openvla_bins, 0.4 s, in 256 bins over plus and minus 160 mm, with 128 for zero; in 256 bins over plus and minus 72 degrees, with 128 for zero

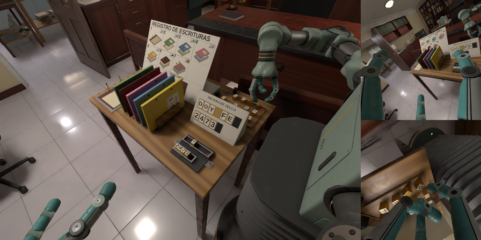R 337 -91 735, 3 92 38, -14 38 -92, 36, tips 0 29 102, 21 12 147, -21 12 147. L -184 99 252, 7 -69 72, 100 1 -8, 142, tips 0 82 147, 71 -41 147, -71 -41 147. Camera 1411, -8 -68 -73

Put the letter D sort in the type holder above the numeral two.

128 139 140 128 127 127 64 128 128 128 128 128 128 128 128 128 128 128 128 128 128 128 255 128 128 128 128 128 128 128 128 128
